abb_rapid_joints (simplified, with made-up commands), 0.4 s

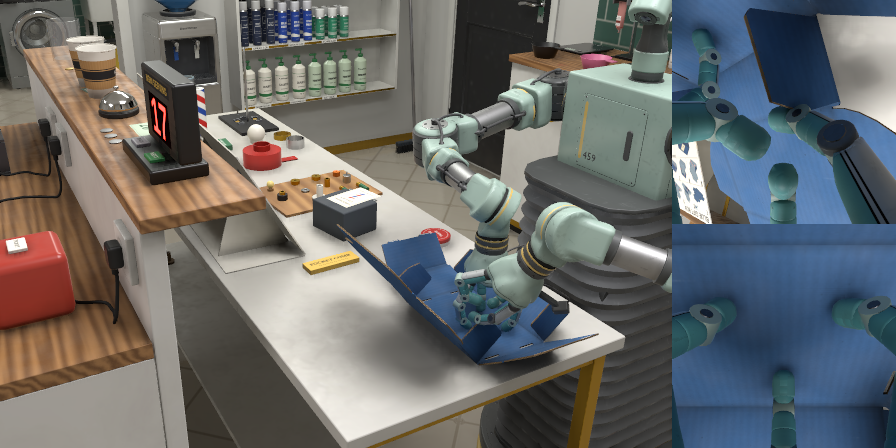R joints 82 0 -93 83 -130 104 172, 465 84 796, 0 0 -100, 52 85 0, 68, tips 0 -44 146, 38 22 145, -33 19 145. L joints 66 47 -61 103 -122 82 103, 557 164 871, 28 -48 -83, 28 87 -41, 12, tips 0 -4 144, 16 -9 108, -16 -10 108. Torso joints 285. Base. Camera 1259 970 1531, -43 -80 -42, -88 47 0
T_ROB_R: MoveAbsJ [82.1,0.3,-93.2,83.0,-129.8,103.7,172.4], v10, fine, tool0;
T_ROB_R: g_MoveTo 68.1;
T_ROB_R: Set_thumb [0.0,-44.0,146.1];
T_ROB_R: Set_index [37.8,22.4,145.2];
T_ROB_R: Set_middle [-33.3,18.9,145.0];
T_ROB_L: MoveAbsJ [65.7,47.1,-61.5,102.5,-121.7,82.4,102.8], v10, fine, tool0;
T_ROB_L: g_MoveTo 11.5;
T_ROB_L: Set_thumb [0.0,-3.8,144.3];
T_ROB_L: Set_index [16.2,-9.0,108.4];
T_ROB_L: Set_middle [-16.1,-9.8,108.4];
Set_torso [284.9];
Set_base [0.0,0.0,0.0];

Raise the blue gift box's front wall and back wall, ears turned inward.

T_ROB_R: MoveAbsJ [81.0,0.4,-93.8,82.8,-130.6,102.6,172.7], v20, fine, tool0;
T_ROB_R: g_MoveTo 72.4;
T_ROB_R: Set_thumb [0.0,-43.7,146.7];
T_ROB_R: Set_index [39.6,22.6,146.3];
T_ROB_R: Set_middle [-37.4,21.7,146.7];
T_ROB_L: MoveAbsJ [57.1,54.1,-59.3,117.4,-130.5,73.1,110.3], v150, fine, tool0;
T_ROB_L: Set_thumb [0.0,4.1,148.3];
T_ROB_L: Set_index [15.7,-9.4,108.0];
T_ROB_L: Set_middle [-16.1,-9.9,108.5];
Set_base [-0.1,0.1,0.0];
